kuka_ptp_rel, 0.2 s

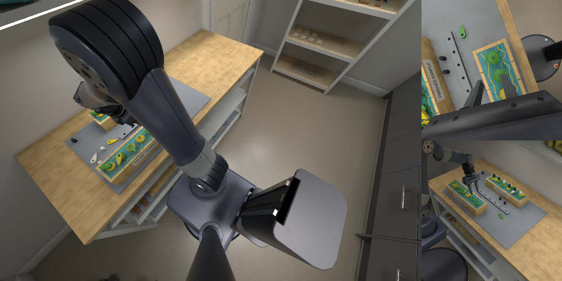R joints -6 26 96 -21 62 112, 456 -27 149, -1 -32 -95, -100 8 -2, 41. Torso joints 528. Base. Camera -23 101 674, 27 -39 -88, -82 -57 0

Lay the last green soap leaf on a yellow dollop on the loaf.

PTP_REL {A1 9.99, A2 1.81, A3 -2.94, A4 4.89, A5 -2.65, A6 -9.38}
GRIP(40.1)
